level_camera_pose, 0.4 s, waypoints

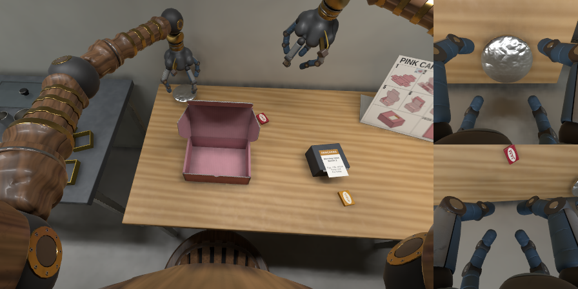R 285 492 652, -13 97 22, -66 -25 71, 58, tips 0 -38 179, 39 0 179, 0 39 178, -38 0 178. L -163 710 766, 0 100 -2, -75 -1 -66, 140, tips 0 80 179, 79 0 179, 0 -79 179, -79 0 179. Base. Camera 806, 0 86 50, 100 0 0
R571623413487597522434475571058t500500500i500500500m500500500r500500500 L459678442500600498425499434140t500500500i500500500m500500500r500500500 B500500500

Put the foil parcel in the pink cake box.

Rt500499499m501501500r500500499 L459690442500600500425500434140
